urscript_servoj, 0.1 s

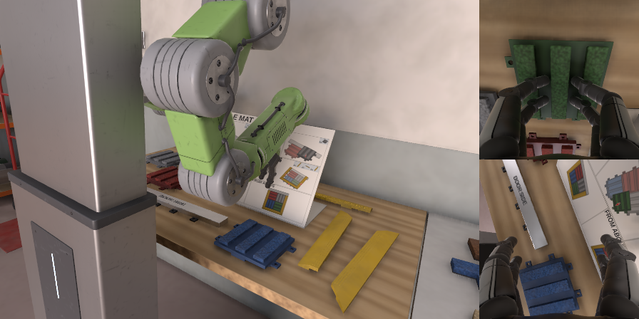R joints -2 -53 63 103 81 -139 85, 312 -78 900, 2 45 -89, 94 -32 -14, 126, tips 18 -74 147, 18 74 147, -18 74 147, -18 -74 147. L joints 8 28 28 36 36 -112 119, 621 273 810, 0 1 -100, 0 -100 -1, 33, tips 19 26 147, 18 -23 146, -18 -24 146, -18 26 146. Torso joints 715. Base. Camera -378 -502 1227, 80 52 -31, 56 -82 6
servoj([-0.0311, -0.9308, 1.1051, 1.7943, 1.4134, -2.4212, 1.4855]) # right
rq_move(0) # right
set_thumb([0.018, -0.074, 0.147]) # right
set_index([0.018, 0.074, 0.147]) # right
set_middle([-0.018, 0.074, 0.147]) # right
set_ring([-0.018, -0.074, 0.147]) # right
servoj([0.1327, 0.4870, 0.4886, 0.6302, 0.6255, -1.9551, 2.0796]) # left
rq_move(188) # left
set_thumb([0.019, 0.026, 0.147]) # left
set_index([0.018, -0.023, 0.146]) # left
set_middle([-0.018, -0.024, 0.146]) # left
set_ring([-0.018, 0.026, 0.146]) # left
set_torso([0.715])
set_base([0.000, 0.000, 0.0000])

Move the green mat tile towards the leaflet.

servoj([-0.0309, -0.9322, 1.1050, 1.7961, 1.4134, -2.4211, 1.4852]) # right
servoj([0.1323, 0.4621, 0.5493, 0.6405, 0.6596, -2.0209, 2.1138]) # left
set_thumb([0.018, 0.025, 0.147]) # left
